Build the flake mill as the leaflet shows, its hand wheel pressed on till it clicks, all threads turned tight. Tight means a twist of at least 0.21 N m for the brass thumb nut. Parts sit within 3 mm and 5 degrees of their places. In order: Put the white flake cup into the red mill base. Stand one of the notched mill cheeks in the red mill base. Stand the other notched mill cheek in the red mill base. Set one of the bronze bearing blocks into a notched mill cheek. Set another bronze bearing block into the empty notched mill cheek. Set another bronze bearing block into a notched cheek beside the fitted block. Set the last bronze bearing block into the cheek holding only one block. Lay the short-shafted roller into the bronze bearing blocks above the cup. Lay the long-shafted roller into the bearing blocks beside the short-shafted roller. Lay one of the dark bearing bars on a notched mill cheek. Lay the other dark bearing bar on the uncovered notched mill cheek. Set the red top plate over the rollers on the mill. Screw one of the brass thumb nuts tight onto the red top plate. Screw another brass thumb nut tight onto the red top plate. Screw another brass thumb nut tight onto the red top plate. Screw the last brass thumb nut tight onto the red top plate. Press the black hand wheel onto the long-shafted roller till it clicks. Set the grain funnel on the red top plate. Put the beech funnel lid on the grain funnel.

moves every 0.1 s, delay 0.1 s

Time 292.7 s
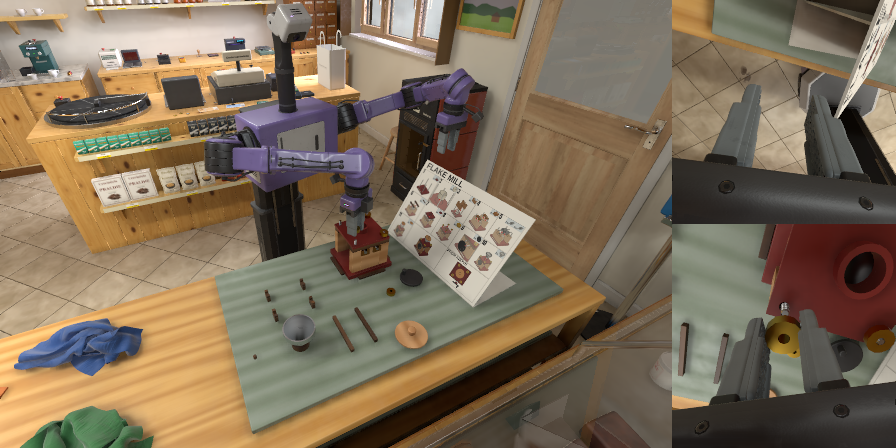C537 R513655452500600500560500580026e430591446 L594625527500600500413500450036e577600604

R501513500
R501519500
R501520500
R501518500
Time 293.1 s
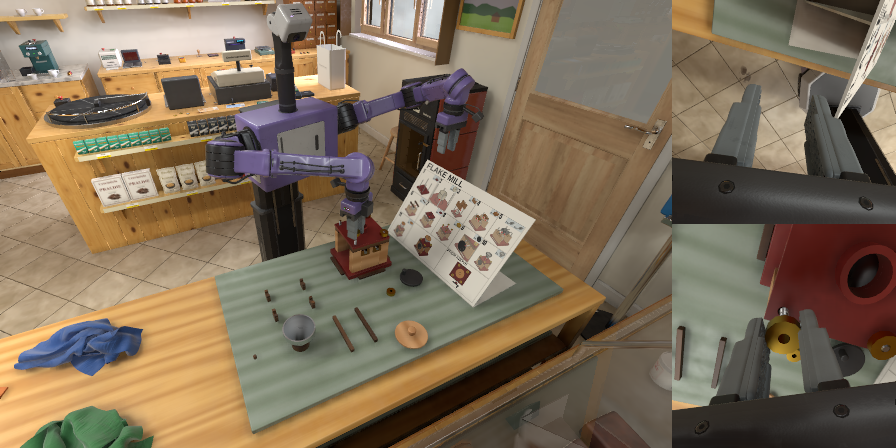C537 R514659452500600500560500580026e431593445 L594625527500600500413500450036e577600604

R500513500
R500508500
hold
hold
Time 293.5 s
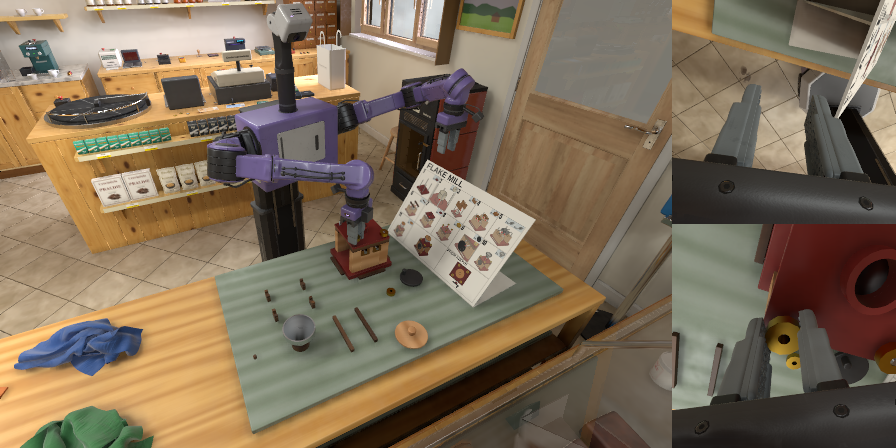C537 R514664452500600500560500580025e431595445 L594625527500600500413500450036e577600604

hold
hold
R500503500
R500506500
R500507500
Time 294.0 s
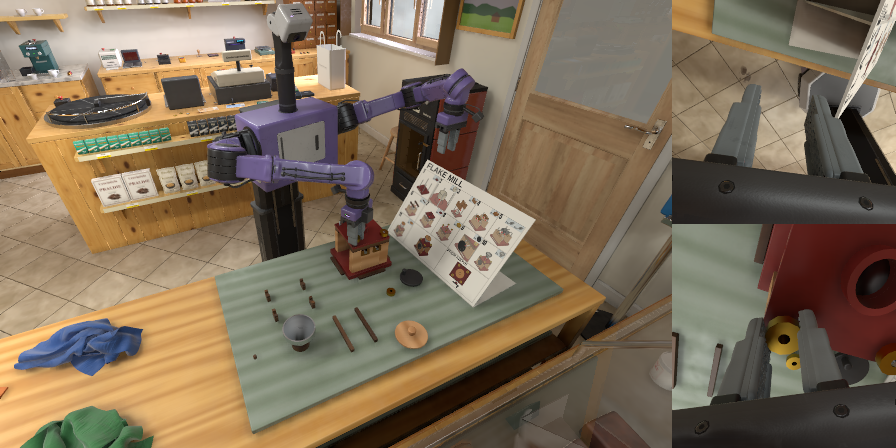C537 R514664452500600500560500580025e431595445 L594625527500600500413500450036e577600604

R500505500500503499500
R500502500500523499500
R500501500500546500500
R500501500500564500500
